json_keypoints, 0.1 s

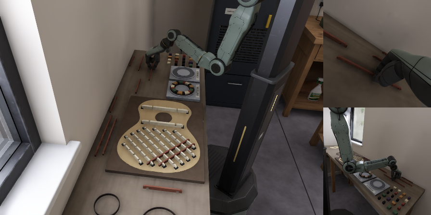R 590 84 19, 0 0 -100, 88 47 0, 0, tips 20 46 148, 22 67 150, 8 52 87, -14 49 76. Base. Camera -423 1206 865, 50 -61 -61, -75 -66 5
{"arm": {"points": [589.5, 83.9, 139.2, 580.9, 79.0, 19.2, 598.6, 88.4, 19.2], "thumb": [19.7, 46.3, 148.5], "index": [21.8, 67.0, 150.0], "middle": [8.0, 51.5, 86.6], "ring": [-13.6, 48.5, 76.4]}, "base": [0.0, 0.0, 0.000]}

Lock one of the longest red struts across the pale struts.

{"arm": {"points": [589.3, 83.8, 138.4, 580.4, 78.7, 18.4, 598.5, 88.4, 18.4], "thumb": [20.4, 53.2, 146.4], "index": [22.6, 60.4, 147.9], "middle": [8.0, 51.5, 82.6], "ring": [-13.6, 48.5, 74.2]}, "base": [0.1, 0.0, 0.000]}
